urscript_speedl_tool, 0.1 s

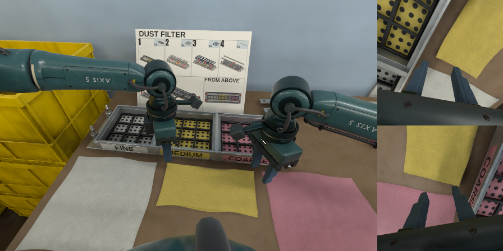R 181 394 258, 0 100 -8, -30 7 95, 40. L -59 392 320, 0 100 -8, 19 -8 -98, 39. Base. Head 6 43. Camera 465, 0 68 73, 100 0 0

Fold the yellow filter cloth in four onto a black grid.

speedl(in_tool([0.008, -0.039, -0.011, -0.14, -0.04, -0.47]), a=5) # right
rq_move(163) # right
speedl(in_tool([-0.012, -0.002, -0.014, 0.17, 0.07, -0.36]), a=5) # left
rq_move(164) # left
set_base([0.000, 0.000, 0.00])
set_head([0.00, 0.00])
